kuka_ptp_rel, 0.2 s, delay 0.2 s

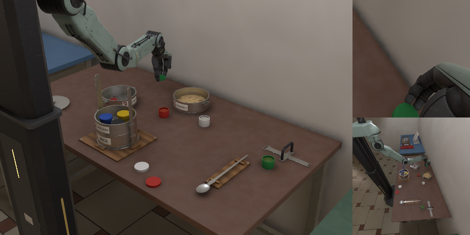R joints -17 36 53 4 -53 -7, 772 241 73, 0 0 -100, 92 38 0, 49, tips 20 21 149, 31 88 150, 8 88 150, -14 50 68. Torso joints 713. Base. Camera -753 -1170 999, 66 57 -49, 64 -76 -2

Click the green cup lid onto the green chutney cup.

PTP_REL {A1 5.73, A2 -0.52, A3 2.67, A4 5.46, A5 -3.67, A6 -9.42}
GRIP(33.6)
